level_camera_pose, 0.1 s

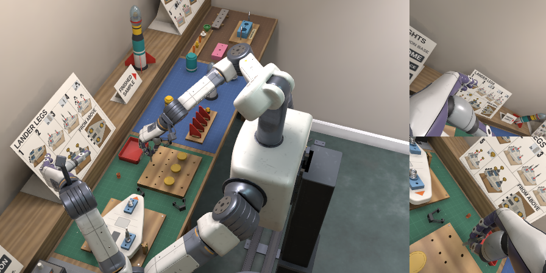R -193 1399 1257, -1 100 1, -100 -1 -9, 3, tips 15 36 124, 24 54 125, 6 53 125, -10 42 56, -22 42 51. L -369 1006 882, 13 26 96, 96 -26 -6, 96, tips 15 12 123, 21 -106 124, 4 -106 125, -13 -107 122, -28 -104 102. Camera 2364, 1 72 69, 100 -1 0
R452850564499600501400499491003t500500500i500500500m500500500r500500500l500500500 L408751471513526596596474494096t500500500i500500500m500500500r500500500l500500500

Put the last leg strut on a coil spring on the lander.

R448846550499600501402499480000t501511497i498494498m499496498r500500501l501499501
